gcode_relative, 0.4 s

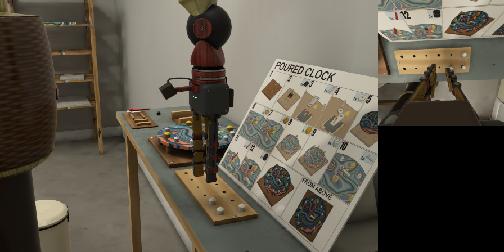R 476 -336 70, 0 1 -100, -1 -100 -1, 25. Base. Camera 200 -1029 369, 31 91 -27, 95 -32 -1

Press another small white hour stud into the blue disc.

G91 G1 X-1.0 Y-30.7 Z-10.5
